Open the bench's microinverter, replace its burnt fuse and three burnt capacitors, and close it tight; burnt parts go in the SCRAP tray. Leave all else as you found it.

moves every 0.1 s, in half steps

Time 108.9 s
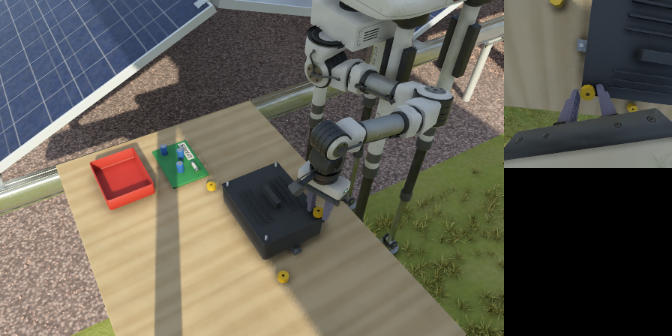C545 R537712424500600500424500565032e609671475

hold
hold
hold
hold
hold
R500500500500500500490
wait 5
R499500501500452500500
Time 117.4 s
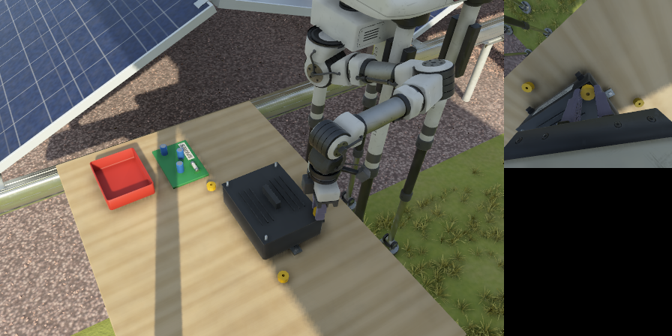C545 R536711423500600500522500402024e608655480

R501500501500378500500e503510497
R503500503500378500500
R503500503500378500500e501502501
R502500504500376500500e501506499
R502502504500376500500
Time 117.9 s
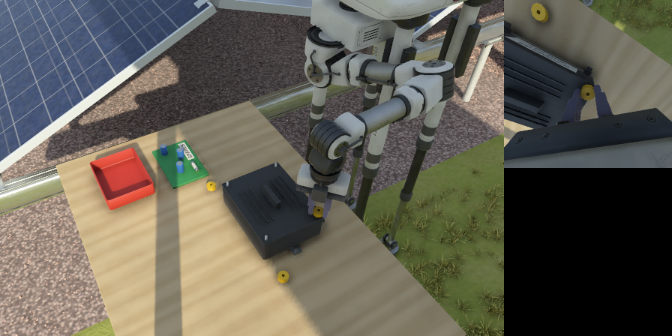C545 R537711423500600500597500477024e608655480

R502500504500378500500e500500500
R500500503500378500500e500502500
R500500503500378500500e501508499
R500500503500378500500e501506499
R500500503500378500500
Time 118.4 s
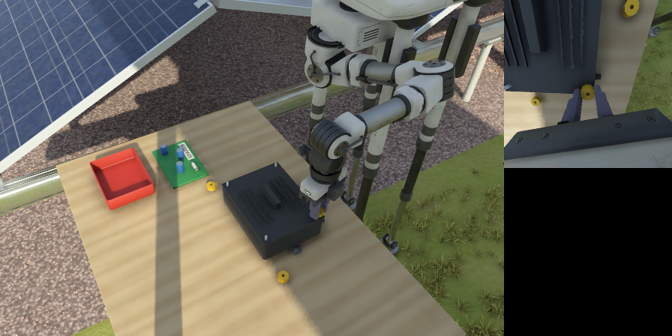C545 R537711423500600500563500578024e608655480

R500500503500378500500e501504499
R500500503500386500510
R500500503500426500508
hold
R499500501500496500500
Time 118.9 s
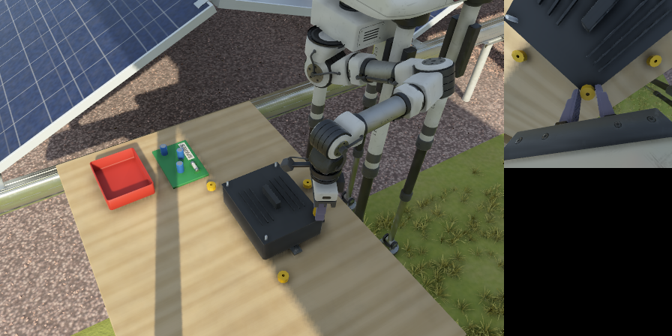C545 R537711423500600500502500600028e608654480

hold
hold
hold
hold
R500502500500550500500e504522493
R500502500500600500500
